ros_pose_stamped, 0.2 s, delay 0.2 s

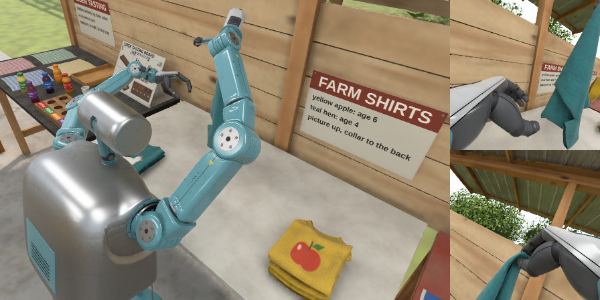R 635 -18 622, 68 50 -54, 56 12 82, 0, tips 15 43 122, 21 56 125, 5 55 124. L 621 235 311, 1 -84 -55, -95 16 -26, 45, tips 15 -17 124, 21 -77 125, 4 -77 125. Base. Camera -168 -683 906, 61 52 -60, 67 -74 4
right_pose: {position: {x: 0.6346, y: -0.0183, z: 0.6221}, orientation: {x: 0.487, y: 0.730, z: 0.450, w: 0.165}}
right_gripper: {position: 0.0000}
right_thumb: {thumb_x: 0.0155, thumb_y: 0.0428, thumb_z: 0.1220}
right_index: {index_x: 0.0207, index_y: 0.0563, index_z: 0.1249}
right_middle: {middle_x: 0.0046, middle_y: 0.0553, middle_z: 0.1238}
left_pose: {position: {x: 0.6215, y: 0.2346, z: 0.3108}, orientation: {x: 0.519, y: -0.711, z: 0.385, w: 0.277}}
left_gripper: {position: 0.0454}
left_thumb: {thumb_x: 0.0152, thumb_y: -0.0167, thumb_z: 0.1244}
left_index: {index_x: 0.0213, index_y: -0.0768, index_z: 0.1252}
left_middle: {middle_x: 0.0038, middle_y: -0.0774, middle_z: 0.1255}
base: {forward: 0.0000, left: 0.0000, turn_left: 0.000}

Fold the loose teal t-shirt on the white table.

right_pose: {position: {x: 0.6344, y: -0.0183, z: 0.6222}, orientation: {x: 0.487, y: 0.730, z: 0.450, w: 0.165}}
right_thumb: {thumb_x: 0.0168, thumb_y: 0.0567, thumb_z: 0.1160}
right_index: {index_x: 0.0200, index_y: 0.0446, index_z: 0.1203}
right_middle: {middle_x: 0.0040, middle_y: 0.0524, middle_z: 0.1227}
left_gripper: {position: 0.0453}
left_thumb: {thumb_x: 0.0156, thumb_y: -0.0169, thumb_z: 0.1244}
left_index: {index_x: 0.0212, index_y: -0.0764, index_z: 0.1252}
left_middle: {middle_x: 0.0038, middle_y: -0.0766, middle_z: 0.1254}
base: {forward: 0.0000, left: 0.0001, turn_left: 0.000}
